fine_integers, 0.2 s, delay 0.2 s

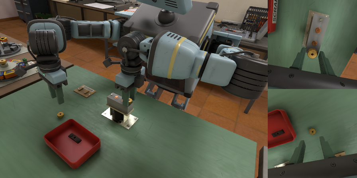R 579 -190 98, 1 0 -100, -16 -99 0, 39. L 442 37 110, 0 -1 -100, -100 -1 0, 35. Base. Camera 855 302 502, -70 -42 -57, -55 83 6
57910,-19023,9756,31314,-2473,184,3925,44153,3656,11039,22276,-22050,54,3511,0,0,0

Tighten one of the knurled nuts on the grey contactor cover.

57894,-19042,9810,31318,-2475,191,3925,44167,3600,11072,29515,-10388,57,3511,7,-1,0
